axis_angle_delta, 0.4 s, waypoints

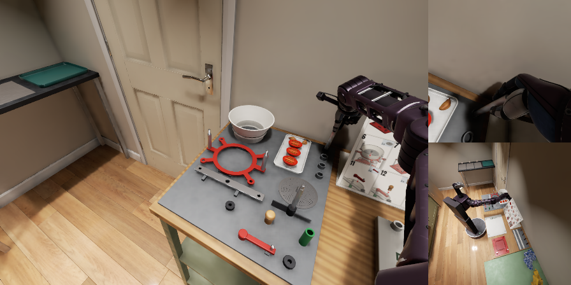R 564 -576 121, 0 0 -100, 50 -87 0, 9, tips 13 27 105, 20 50 105, 5 48 106, -9 34 56, -18 33 50. Base. Head -14 41. Camera 133 -24 531, 73 -18 -66, -24 -97 0

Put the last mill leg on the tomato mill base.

position: 0.1 0.0 2.9; gripper: 0.0; thumb: 0.1 1.2 -0.4; index: 0.0 -0.2 -0.1; middle: 0.0 -0.6 -0.3; ring: 0.0 0.0 -0.2; little: 0.0 0.1 -0.2
base: 0.0 0.0 0.0
